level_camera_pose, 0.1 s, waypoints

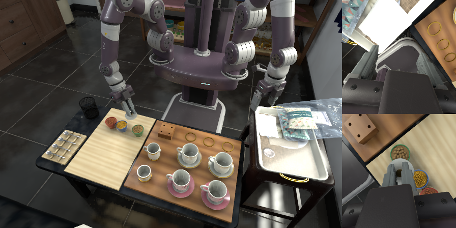R -195 689 659, 32 89 -34, -72 0 -69, 14. L 380 598 615, 0 100 0, -93 0 -36, 78. Base. Camera 822, -1 73 69, 100 1 0
R451672415532589466428500431014 L595650404500600500407500464078 B500500500

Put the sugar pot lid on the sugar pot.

R457671395533588466428500430007
